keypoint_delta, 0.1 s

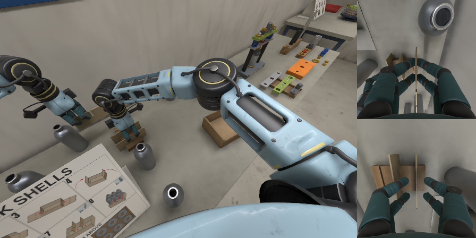R -209 486 299, 0 100 0, 66 0 -75, 29, tips 19 -23 131, 19 22 131, -19 22 131, -19 -22 131. L -369 401 314, 12 99 10, -65 0 76, 0, tips 19 6 130, 19 -7 131, -19 -7 130, -19 7 130. Base. Camera 573, 0 79 61, 100 0 0

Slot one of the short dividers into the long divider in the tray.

R498528498496499503502500496t500500500i500500500m500500500r500500500 L500500500t500486492i500523487m500522487r500479488 B500500500
